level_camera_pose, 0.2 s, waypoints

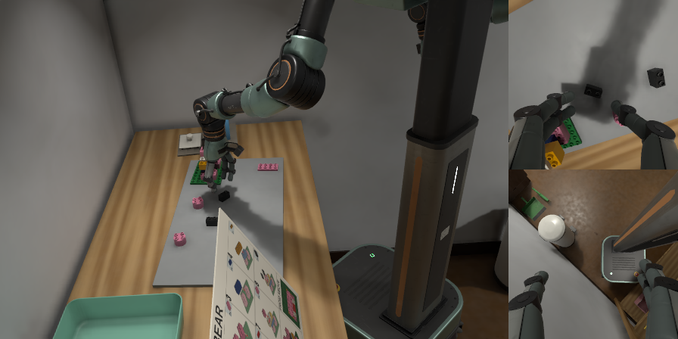R 545 635 1433, 27 94 -21, -69 3 -72, 126, tips 0 -75 146, 12 74 147, -12 74 147. L -150 769 1140, 0 100 0, -48 0 -88, 51, tips 0 34 146, 12 -34 147, -12 -33 146. Base. Camera 839, -4 54 84, 100 7 0
R636659608527594479431503428126t500500500i500500500m500500500 L463692535500600500452500412051t500500500i500500500m500500500 B500500500

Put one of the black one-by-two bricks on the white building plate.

L462693535500600500452500412049t500498500i500503500m500502501
